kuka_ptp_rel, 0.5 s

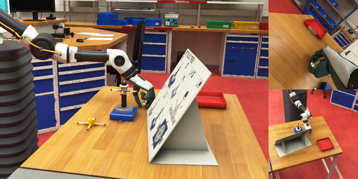R joints 47 -7 40 -8 -50 4, 681 -150 14, 0 0 -100, 100 4 0, 14, tips 16 34 124, 23 63 125, 6 63 125, -10 40 64, -21 39 58. Torso joints 408. Base. Camera 619 -1398 437, 2 96 -28, 100 -1 2

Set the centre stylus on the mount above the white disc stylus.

PTP_REL {A1 -1.40, A2 2.83, A3 17.57, A4 12.21, A5 -16.61, A6 -16.98}
GRIP(0.2)
SET_thumb({thumb_x -1.5, thumb_y -6.5, thumb_z 4.1})
SET_index({index_x 0.2, index_y 3.0, index_z 1.5})
SET_middle({middle_x -0.6, middle_y 2.0, middle_z 1.5})
SET_ring({ring_x 0.2, ring_y 0.8, ring_z -4.8})
SET_little({little_x -0.7, little_y 0.9, little_z -3.2})
